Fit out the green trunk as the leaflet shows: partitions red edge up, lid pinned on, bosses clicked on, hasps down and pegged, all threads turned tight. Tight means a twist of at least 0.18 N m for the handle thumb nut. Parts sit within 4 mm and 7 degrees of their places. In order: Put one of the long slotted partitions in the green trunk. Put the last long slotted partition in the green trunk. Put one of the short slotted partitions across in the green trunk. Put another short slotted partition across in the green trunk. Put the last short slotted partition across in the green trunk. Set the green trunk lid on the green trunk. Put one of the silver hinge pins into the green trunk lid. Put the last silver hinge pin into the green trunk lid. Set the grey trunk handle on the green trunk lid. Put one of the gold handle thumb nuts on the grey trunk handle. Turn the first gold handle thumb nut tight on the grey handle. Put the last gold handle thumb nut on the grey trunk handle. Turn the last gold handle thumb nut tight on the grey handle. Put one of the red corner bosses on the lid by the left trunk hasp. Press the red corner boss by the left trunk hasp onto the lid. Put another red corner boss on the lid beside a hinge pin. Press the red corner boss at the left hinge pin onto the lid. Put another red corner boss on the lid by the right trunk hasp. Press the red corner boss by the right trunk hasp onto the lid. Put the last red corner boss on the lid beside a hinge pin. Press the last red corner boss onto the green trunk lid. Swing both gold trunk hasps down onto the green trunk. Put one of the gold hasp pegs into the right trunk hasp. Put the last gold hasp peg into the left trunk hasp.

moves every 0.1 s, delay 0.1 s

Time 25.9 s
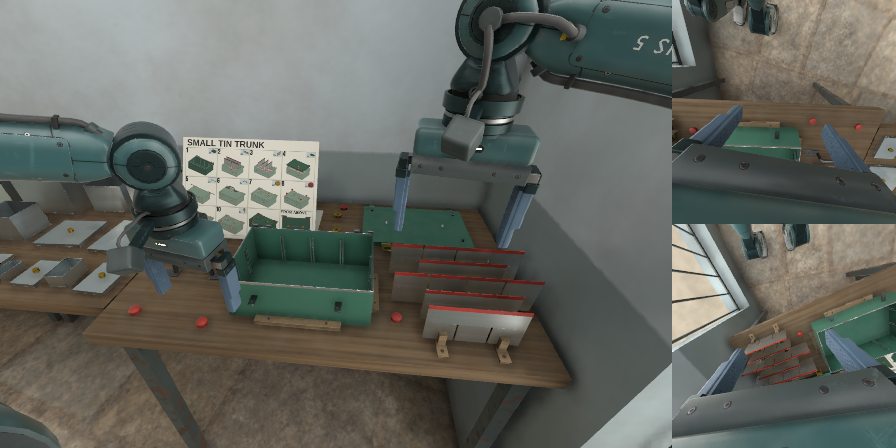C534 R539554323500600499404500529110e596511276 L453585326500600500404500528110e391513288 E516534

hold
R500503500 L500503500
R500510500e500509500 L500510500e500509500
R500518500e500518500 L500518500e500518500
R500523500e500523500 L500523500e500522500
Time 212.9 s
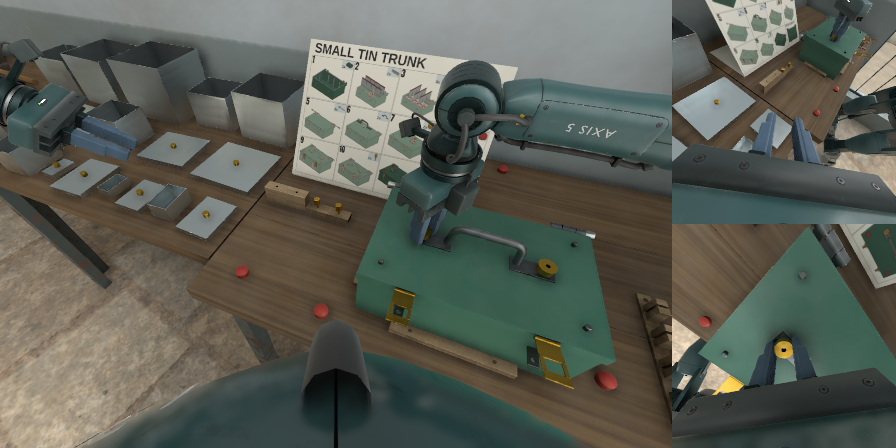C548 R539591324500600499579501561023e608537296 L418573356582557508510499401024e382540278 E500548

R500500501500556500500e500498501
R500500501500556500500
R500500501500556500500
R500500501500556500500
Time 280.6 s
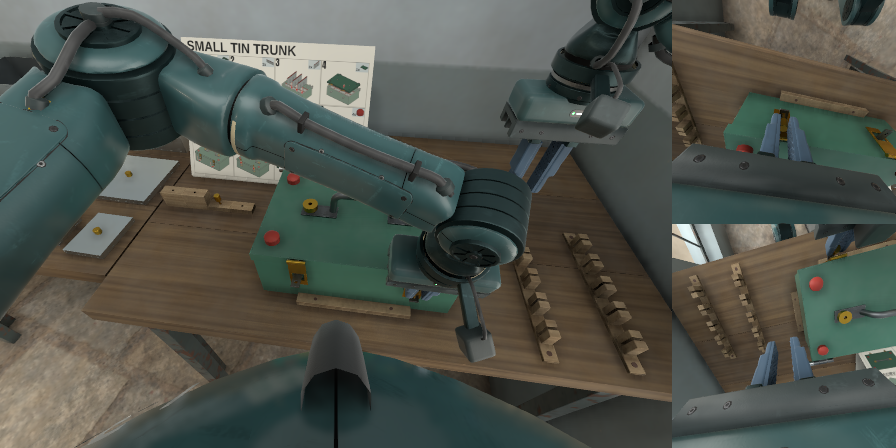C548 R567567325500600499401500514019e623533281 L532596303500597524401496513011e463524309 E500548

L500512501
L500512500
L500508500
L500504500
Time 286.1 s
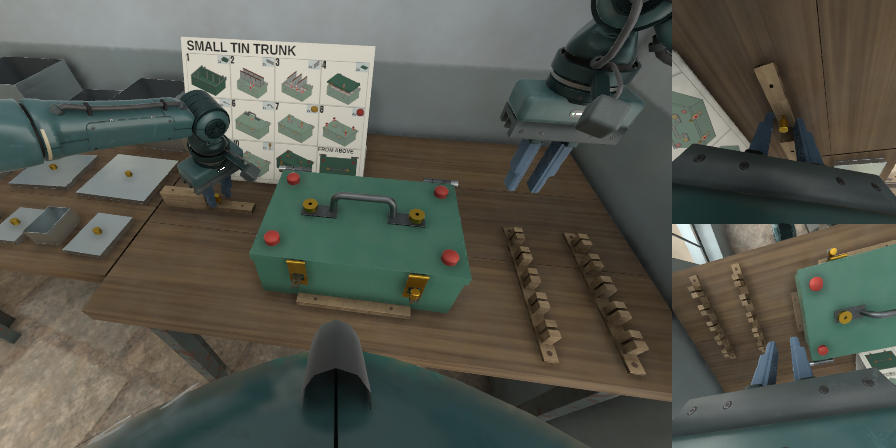C548 R567567325500600499401500514019e623533281 L440613368479597515439499421028e409537302 E500548

hold
hold
hold
hold
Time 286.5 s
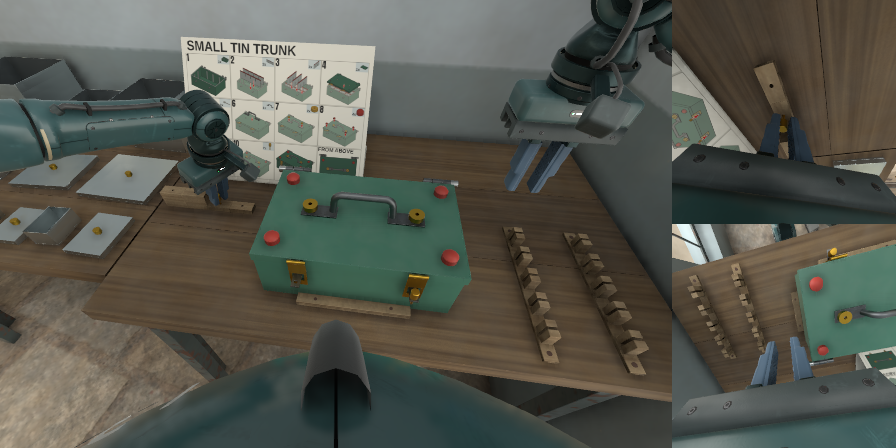C548 R567567325500600499401500514019e623533281 L440613368479597515439499421012e409537302 E500548

hold
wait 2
L500491500
L500481500
L501469499
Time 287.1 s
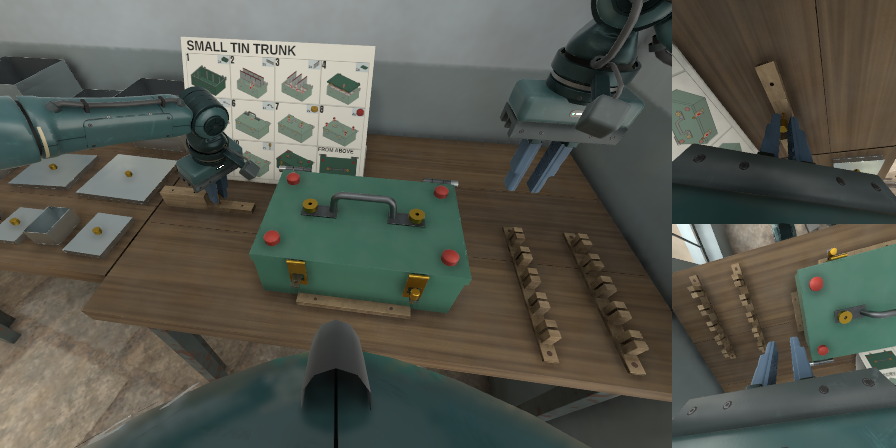C548 R567567325500600499401500514019e623533281 L440611368479597515439499421012e409536302 E500548

L503462495500502500500
L513463483500508500500e491479493
L525469469500515501500e488480490
L531475460500520501500e489483490
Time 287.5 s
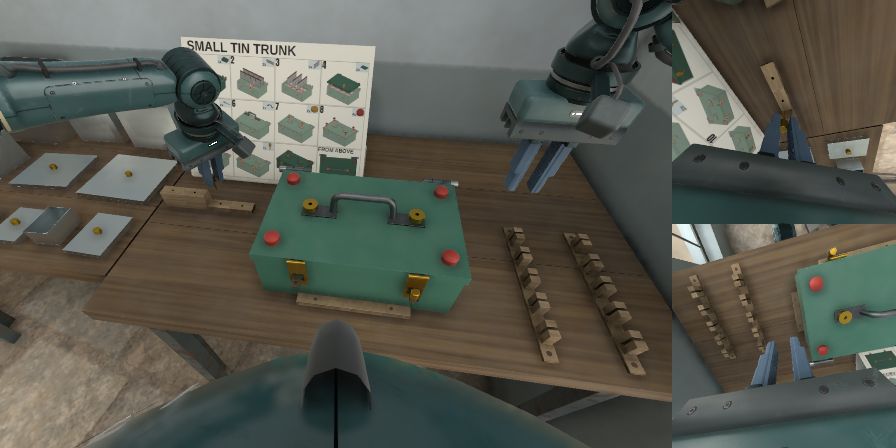C548 R567567325500600499401500514019e623533281 L444595363480596518432500426012e406529300 E500548

L534480457499522500500e491486491
L535483456499522500500e495489494
L536483456499522500500e497490496
L535483456499522500500e501489498
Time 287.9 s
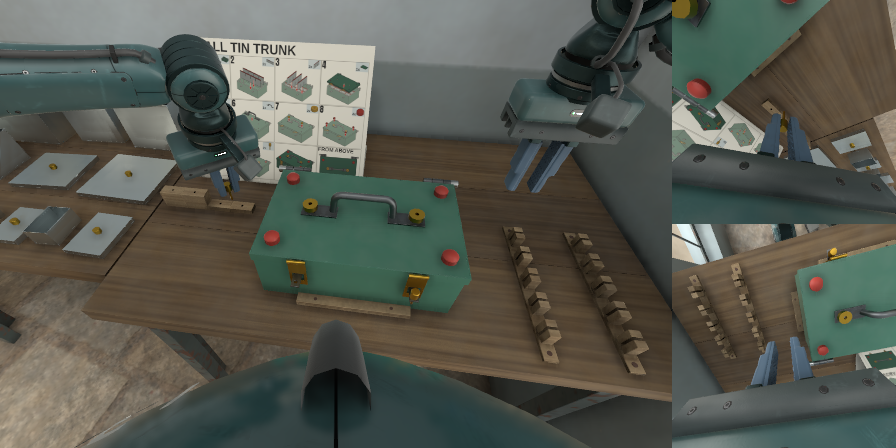C548 R567567325500600499401500514019e623533281 L459586344487596523412499452012e402522296 E500548

L535483456499522500500e504488500
L536483456499522500500e509487503
L536483456499522500500
L536485455499522500500
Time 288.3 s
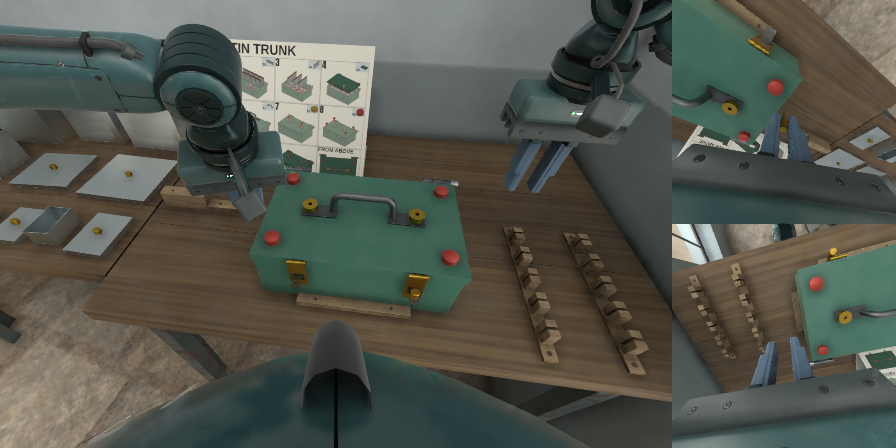C548 R567567325500600499401500514019e623533281 L474578325495597526401499484012e404517296 E500548

L534490457499521500500
L526507468499516499500
L516525481499509499500
L507536492500504500500e509515510
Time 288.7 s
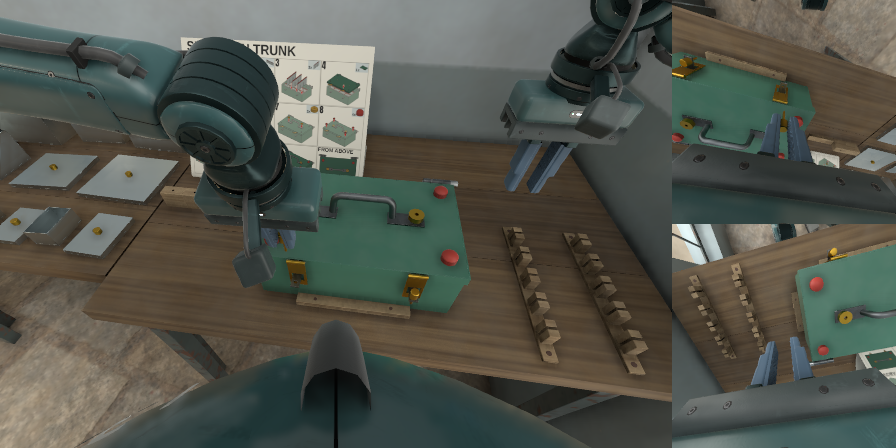C548 R567567325500600499401500514019e623533281 L486576310501597526400499509012e411514300 E500548

L502536498e506517508
L501528501e503513505
L500520503
L500510503
